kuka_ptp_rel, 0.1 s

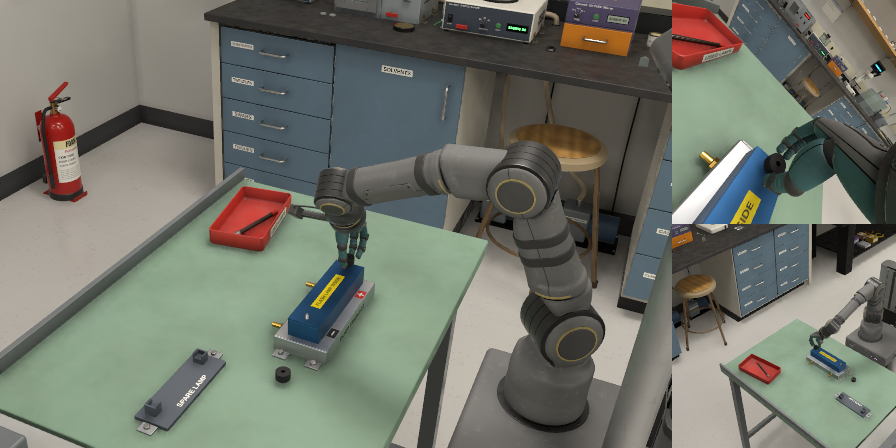R joints -33 16 -37 103 -30 67 103, 454 -97 86, 0 1 -100, -5 -100 -1, 31, tips 13 17 105, 17 61 105, 3 61 105. Torso joints 467. Base. Camera 43 1015 842, 32 -80 -50, -92 -40 5

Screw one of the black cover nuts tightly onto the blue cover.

PTP_REL {A1 1.15, A2 -4.28, A3 -0.34, A4 4.07, A5 -1.73, A6 -7.82, A7 -10.60}
GRIP(30.7)
